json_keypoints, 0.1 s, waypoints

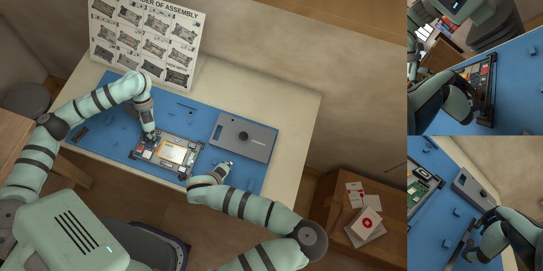R 446 -203 31, 2 -9 -100, 94 -33 5, 14, tips 14 21 91, 15 59 92, 6 36 62. L 505 86 14, -1 0 -100, 73 68 0, 0, tips 15 -34 88, 16 -45 90, 5 -36 61. Base. Camera 197 -206 996, 35 10 -93, 36 -93 3
{"right": {"points": [443.4, -192.4, 150.1, 429.7, -197.6, 29.8, 461.9, -209.0, 31.4], "thumb": [14.3, 20.7, 90.6], "index": [14.6, 58.5, 91.7], "middle": [5.5, 36.4, 62.2]}, "left": {"points": [506.0, 85.3, 133.9, 512.7, 92.5, 13.8, 498.1, 78.8, 13.9], "thumb": [14.6, -33.8, 88.3], "index": [16.0, -45.0, 89.8], "middle": [5.4, -36.3, 60.7]}, "base": [0.0, 0.0, 0.000]}

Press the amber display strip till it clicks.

{"right": {"points": [442.2, -193.9, 150.9, 428.8, -197.6, 30.4, 461.9, -209.0, 32.2], "thumb": [14.4, 19.6, 91.3], "index": [14.6, 58.6, 91.6], "middle": [5.5, 36.5, 60.8]}, "left": {"points": [506.5, 85.6, 143.0, 513.2, 92.9, 23.0, 498.5, 78.9, 23.1], "thumb": [14.7, -30.3, 90.7], "index": [15.1, -48.5, 92.1], "middle": [5.4, -36.4, 61.6]}, "base": [-0.5, 0.0, 0.000]}
